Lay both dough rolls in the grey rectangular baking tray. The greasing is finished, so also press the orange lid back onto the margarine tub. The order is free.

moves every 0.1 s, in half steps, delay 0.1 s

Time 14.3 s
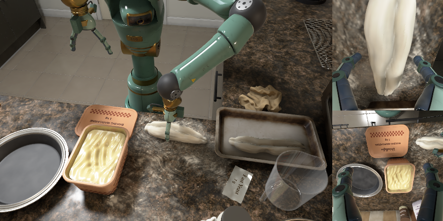C548 R449587380500600500599500483083t500450596i500549597e393554407 L499647361500600500527500596065t500538597i500463597e545572390

Lt500488500i500512500
hold
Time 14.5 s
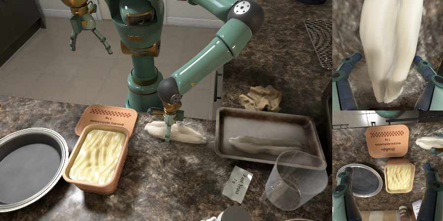C548 R449587380500600500599500483083t500450596i500549597e393554407 L499650361500600500527500596060t500536597i500465597e545573390

Lt500492500i500511500
Li500512500
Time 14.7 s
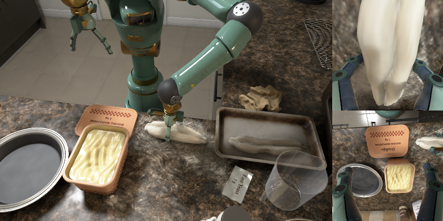C548 R449587380500600500599500483083t500450596i500549597e393554407 L499650361500600500527500596046t500529597i500472597e545573390

L499498502t500496500i500512500
Lt500494500i500511500
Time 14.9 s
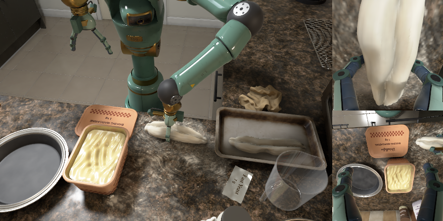C548 R449587380500600500599500483083t500450596i500549597e393554407 L499650361500600500527500596041t500528597i500476597e545573390

Lt500489499i500506499
Lt500488499i500507499
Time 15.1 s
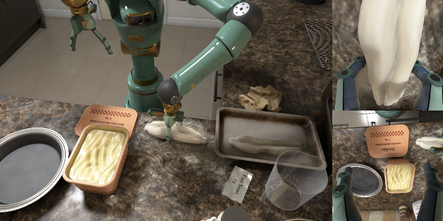C548 R449587380500600500599500483083t500450596i500549597e393554407 L499650361500600500527500596037t500526597i500478598e545573390

L499500502t500494499i500507499
L499500502t500500499
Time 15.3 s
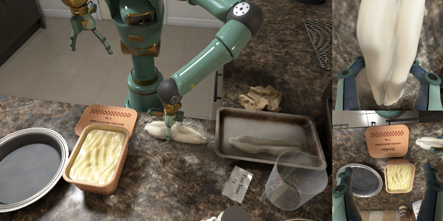C548 R449587380500600500599500483083t500450596i500549597e393554407 L499650361500600500527500596032t500521597i500478598e545573390

hold
hold
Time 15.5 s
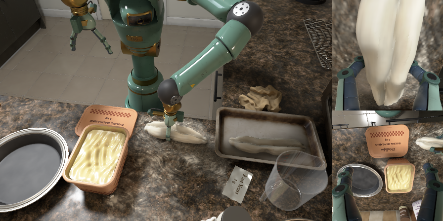C548 R449587380500600500599500483083t500450596i500549597e393554407 L499650361500600500527500596034t500523597i500478598e545573390

Lt500499500i500504499
L501500504t500495500i500509498
L501498504t500490498i500515495
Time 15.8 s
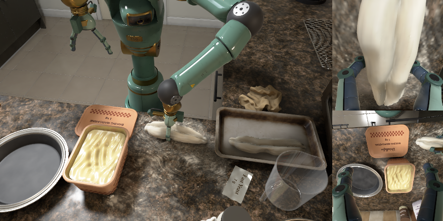C548 R449587380500600500599500483083t500450596i500549597e393554407 L499650361500600500527500596035t500524596i500479597e545573390

L499486504t500487497i500520493
L499470502t500487497i500519494e500482500
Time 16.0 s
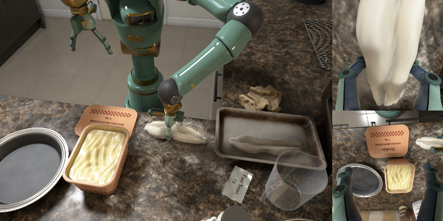C548 R449587380500600500599500483083t500450596i500549597e393554407 L499649361500600500527500596026t500520596i500484596e545573390

L503448503e507468504
L505430504t500489497i500515495
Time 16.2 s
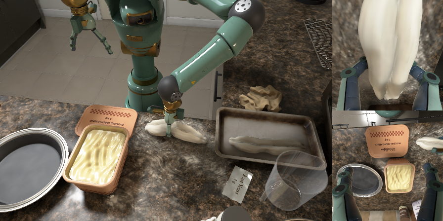C548 R449587380500600500599500483083t500450596i500549597e393554407 L500644361500600500527500596020t500518596i500487596e546569391

L507418504t500489497i500515495
L508414502
